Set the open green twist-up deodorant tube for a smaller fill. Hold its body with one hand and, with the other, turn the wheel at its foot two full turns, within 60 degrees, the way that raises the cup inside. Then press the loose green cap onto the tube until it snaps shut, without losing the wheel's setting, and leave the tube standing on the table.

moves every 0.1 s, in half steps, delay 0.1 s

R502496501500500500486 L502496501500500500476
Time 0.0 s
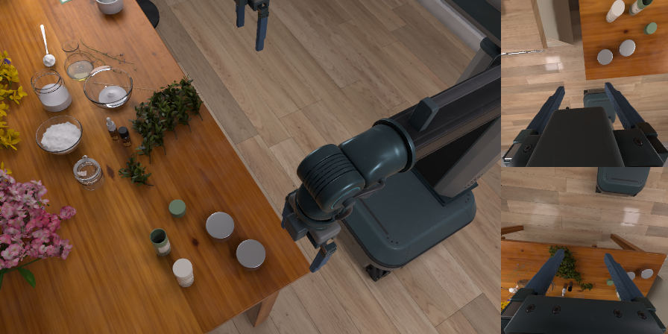C560 R511678439500600501550501413080e536615445 L532678308500600500451500587080e555615320

R492496491500488503500 L498496509506492502500
R475496474500472503500 L493496523513478506500
R458496454500454506500 L489492535524464509500
R445496438502438507500 L484488547533452510500
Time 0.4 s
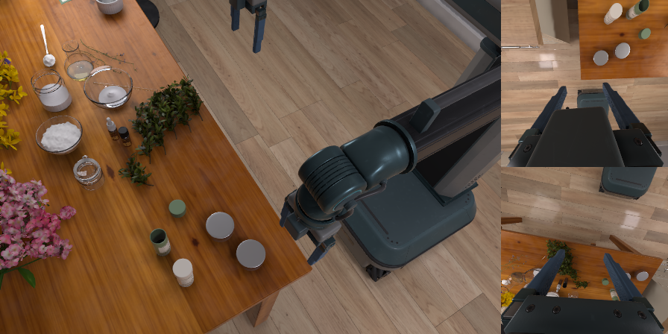C560 R506678434498600501565502424066e532615440 L531678312496600509439490579057e556615319

R441496427504428508500 L480480551540446508500
R440496423505426510500 L479474553542446506500
R442494423505428510500 L479468550544448503500
R445494420505428510500 L480462549544450501500
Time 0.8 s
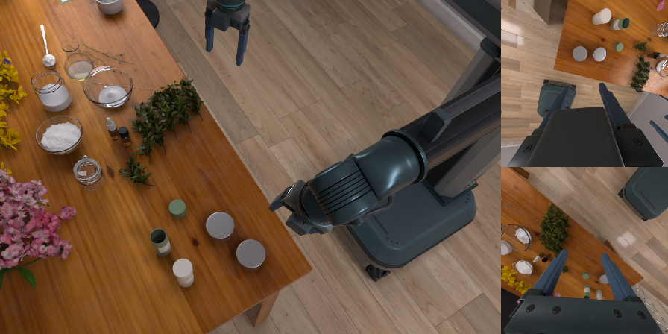C560 R494678421493600502592507461066e525615430 L527674322485594531418471549056e558615316

R447494416505428510500 L480456546547452497500
R449494415505428510500 L480450543548454496500
R451494412507428511500 L482444537549456494500
R454492409509426511500 L483440535550458493500
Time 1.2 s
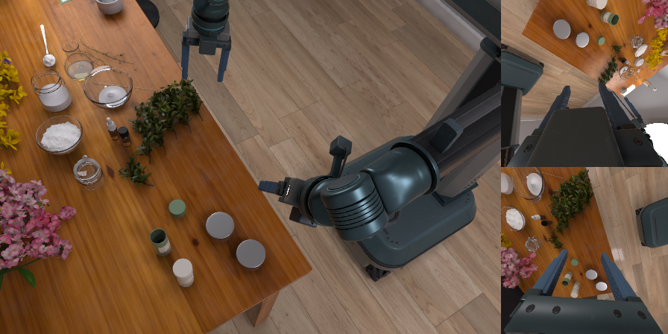C560 R483677403486599500598514513066e516615415 L522666331473580553407464506056e560615312

R458492407509428511500 L486436532552462489500
R458492404509428511500 L487430528553464487500
R460492401509428511500 L489426522554466485500
R463492398511428512500 L492424519554470485500
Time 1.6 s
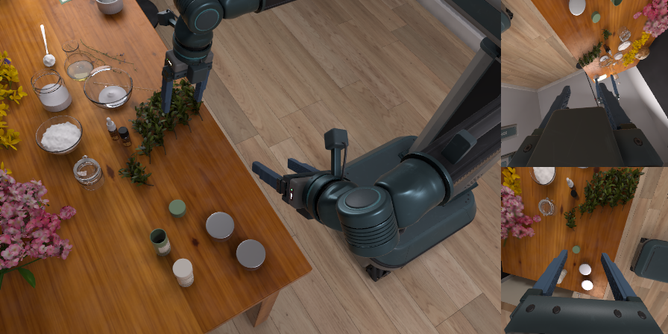C560 R473677383480598499577517561066e510615398 L519653337462560570408478469056e563615308

R466490398511428512500 L494420516555474484500
R470490396512428513500 L497416513557478482500
R472490393514428512500 L500414506558480481500
R475490390515428513500 L504412501558484481500
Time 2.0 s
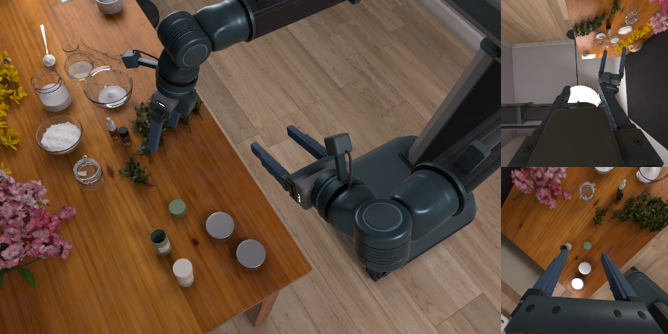C560 R466676361474596495534514593066e505615380 L517637340454535582414507449056e566615304

R478490395515432513500 L507414498554488483500
R483490402512438513500 L510418495551492483500
R488490414511446512500 L511428493544494485500
R493490434508458509500 L509442492535496490500
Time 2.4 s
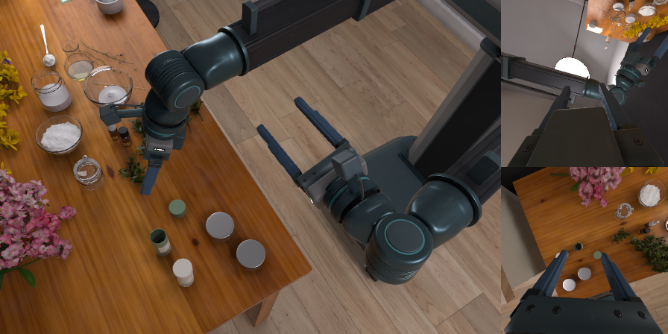C560 R461675339469595492487504599066e502615361 L519622338451510586421537451056e570615301

R497492461505474507500 L507460495521498494500
R502494486 L503480500510500498500
hold
hold
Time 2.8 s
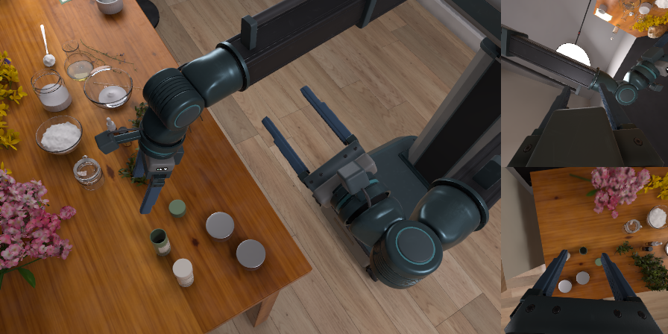C560 R460674332467594490471500596066e501615354 L520616337450500586424547456056e571615299

hold
hold
hold
L503494505
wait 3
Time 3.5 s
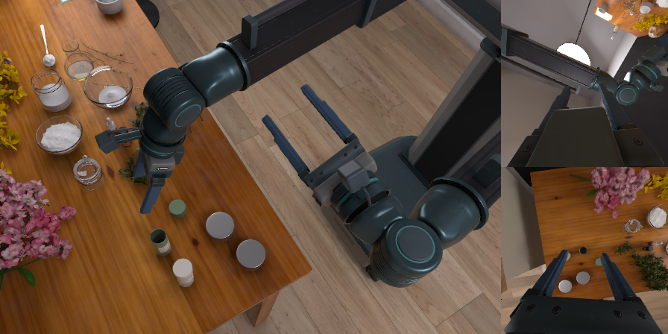C560 R460674332467594490472500596066e502615354 L520615338450500587423547456056e571615300

R502498501 L502498501
R502504501e497510497 L502504501e497510497
R502516501e496520499 L502516501e497520497
R502528501e496532499 L502528501e498532499
R500538500e494540498 L502538501e498540499
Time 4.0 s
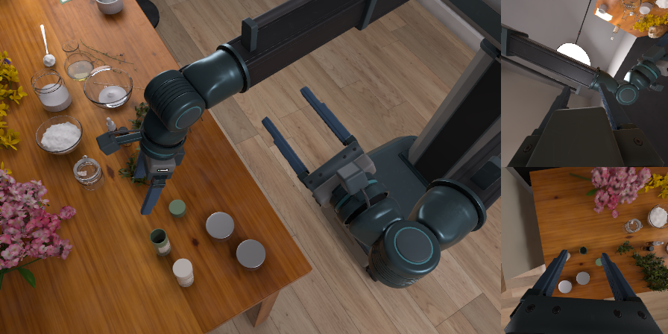C560 R460677332467594490472500596066e502619354 L520618338450500587423547456056e571619300

R502548501e493544496 L503548503e498544499
R502556501e488546495 L503556503e498546499
R500552503e491546498 L502552501e497546500
R500552503e494546498 L500548503e496546499
